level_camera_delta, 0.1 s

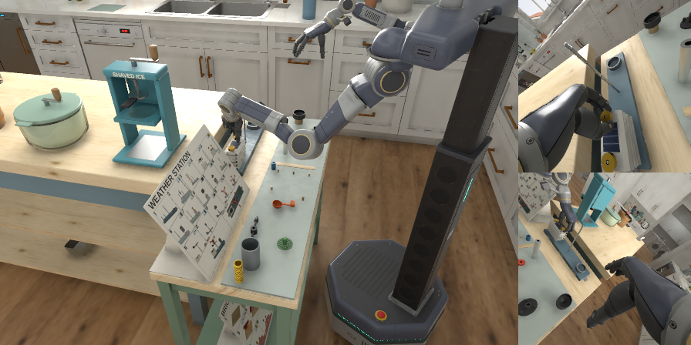R 198 587 1578, -17 98 -3, -97 -17 -19, 96, tips 15 -12 123, 21 106 124, 4 106 125, -13 107 122, -28 104 102. L -102 787 1266, 0 100 -1, 8 -1 -100, 16, tips 16 -31 124, 24 -61 125, 5 -63 125, -10 -42 57, -22 -41 51. Base. Camera 1705, -1 61 80, 100 2 0

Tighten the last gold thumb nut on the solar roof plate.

R500500500 L498499501501519500485t498481493i498509497m500509497r500499499l501501501 B500500500
